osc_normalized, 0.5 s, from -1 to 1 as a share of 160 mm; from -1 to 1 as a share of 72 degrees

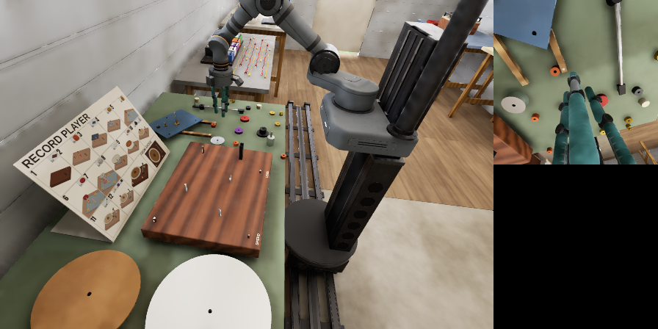R 576 -138 65, -1 0 -100, 42 -91 0, 38. Base. Camera 370 890 651, 5 -75 -66, -99 -12 6

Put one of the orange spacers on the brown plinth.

[0.189, 0.199, -0.074, -0.001, -0.003, 0.060, 0.40, 0.000, 0.000, 0.000]
